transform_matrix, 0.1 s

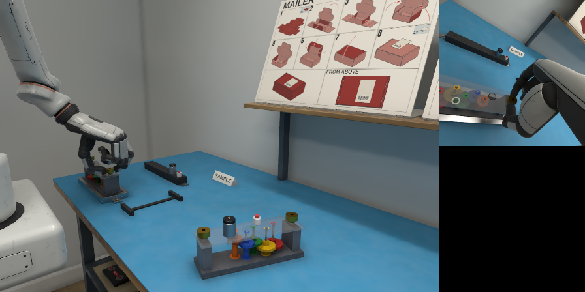R 392 276 75, 6 -2 -100, 94 -35 7, 7, tips 24 46 154, 26 85 156, 9 62 99, -14 58 89, -31 58 80. Base. Camera 93 -605 361, 61 76 -23, 78 -62 -1
matrix: 0.348 0.935 0.064 0.392 0.938 -0.347 -0.018 0.276 0.005 0.066 -0.998 0.075; gripper: 0.007; thumb: 0.024 0.046 0.154; index: 0.026 0.085 0.156; middle: 0.009 0.062 0.099; ring: -0.014 0.058 0.089; little: -0.031 0.058 0.080
base: 0.000 0.000 0.000

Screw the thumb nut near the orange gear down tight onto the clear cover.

matrix: 0.348 0.935 0.064 0.393 0.937 -0.348 -0.018 0.276 0.005 0.066 -0.998 0.075; gripper: 0.013; thumb: 0.024 0.041 0.154; index: 0.025 0.090 0.156; ring: -0.014 0.058 0.088; little: -0.030 0.058 0.080
